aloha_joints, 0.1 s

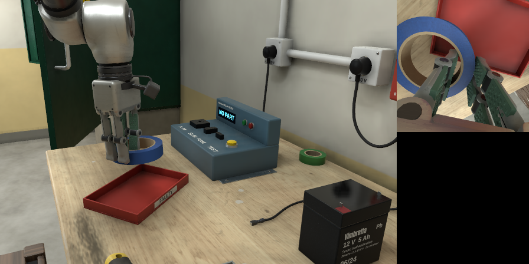R joints -66 25 107 -3 49 121, 548 365 73, 3 -3 -100, -80 -60 -1, 24. Camera 390 -306 336, 42 85 -31, 90 -44 1
[-1.148, 0.436, 1.863, -0.057, 0.853, 2.109, 0.22]

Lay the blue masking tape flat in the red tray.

[-1.139, 0.351, 2.011, -0.083, 0.812, 2.119, 0.00]
